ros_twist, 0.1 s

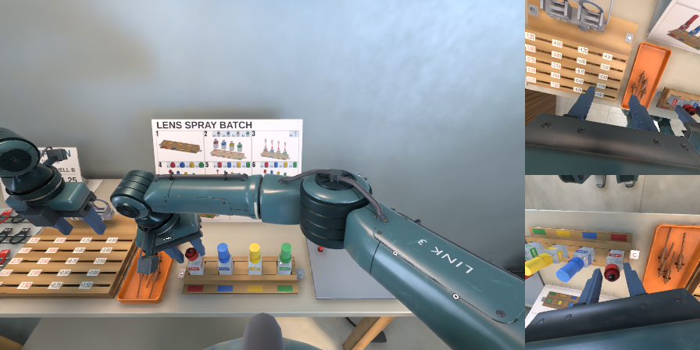R 399 161 895, 9 -19 -98, -26 94 -20, 38. L 415 377 963, 11 1 -99, 2 -100 -1, 60. Base. Head 0 40. Camera 114 0 1363, 76 0 -64, 0 -100 0

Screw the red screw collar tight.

right_twist: {linear: {x: 0.000, y: 0.000, z: 0.000}, angular: {x: 0.00, y: 0.00, z: 0.00}}
right_gripper: {position: 0.018}
left_twist: {linear: {x: 0.000, y: 0.000, z: 0.000}, angular: {x: 0.00, y: 0.00, z: 0.00}}
left_gripper: {position: 0.060}
cmd_vel: {linear: {x: 0.000, y: 0.000}, angular: {z: 0.00}}
head: {pan: 0.00, tilt: 0.00}
